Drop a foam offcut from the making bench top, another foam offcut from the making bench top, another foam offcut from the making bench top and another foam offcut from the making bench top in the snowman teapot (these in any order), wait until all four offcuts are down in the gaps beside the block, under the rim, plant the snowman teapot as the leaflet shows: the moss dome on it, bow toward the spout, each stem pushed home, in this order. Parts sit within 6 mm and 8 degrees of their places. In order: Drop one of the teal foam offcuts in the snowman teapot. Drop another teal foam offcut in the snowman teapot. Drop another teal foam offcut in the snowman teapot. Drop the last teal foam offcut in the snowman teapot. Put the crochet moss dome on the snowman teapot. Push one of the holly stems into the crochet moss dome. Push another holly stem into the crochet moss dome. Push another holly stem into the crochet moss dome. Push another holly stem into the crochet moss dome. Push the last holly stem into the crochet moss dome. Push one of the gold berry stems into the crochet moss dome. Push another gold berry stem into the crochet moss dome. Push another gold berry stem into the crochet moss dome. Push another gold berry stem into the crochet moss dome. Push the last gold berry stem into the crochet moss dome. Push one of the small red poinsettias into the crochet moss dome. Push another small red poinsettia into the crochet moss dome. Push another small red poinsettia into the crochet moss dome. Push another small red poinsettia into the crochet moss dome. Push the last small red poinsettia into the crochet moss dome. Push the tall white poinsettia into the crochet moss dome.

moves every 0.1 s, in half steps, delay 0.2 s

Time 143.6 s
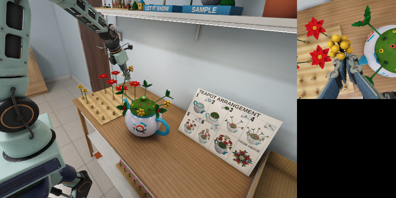C532 R474587455523593528571504429002e418482368

R611526472495476527500
R604548481495476529500
R586564491495478527500
R568572502495480523500
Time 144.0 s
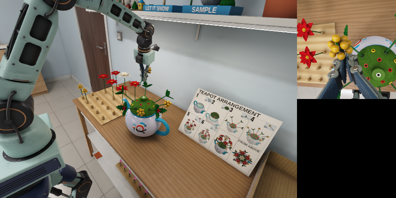C532 R499586447497596526580518443002e442492370

R545566508495486517500
R529556509496490512500
R515538507498494507500
R508524506499496504500
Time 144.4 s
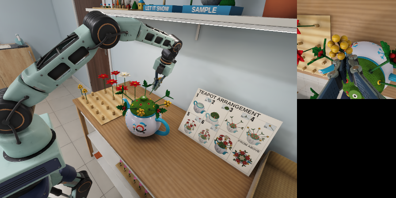C532 R515600446475595521583532454002e465516378

R503510503
R501504502
hold
hold
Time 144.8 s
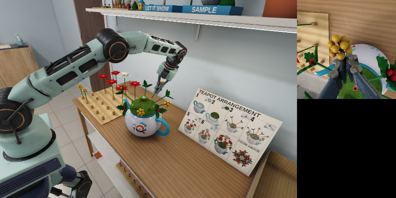C532 R517606447470594519583535456002e469526381

hold
hold
R496504495
R493506492
R494504494
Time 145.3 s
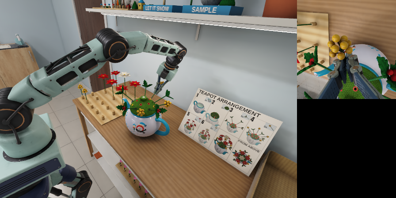C532 R517606447471594519583535456002e469526381

R496502495
R499502496
R499504496
R497504497
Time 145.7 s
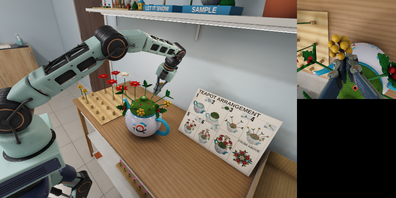C532 R516607446471594519583535456002e468524380

R497502497
R493506492
R489510487
R488510485
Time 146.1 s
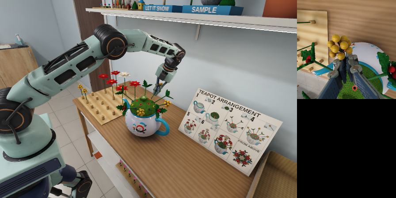C532 R515608445471594519583535456002e468523379

R486512484
R489510487
R494504494
R497502497
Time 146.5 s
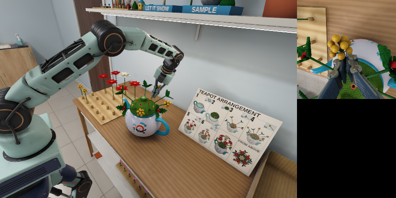C532 R513611442471594519583535456002e467519377

hold
hold
hold
R500500500499500498511
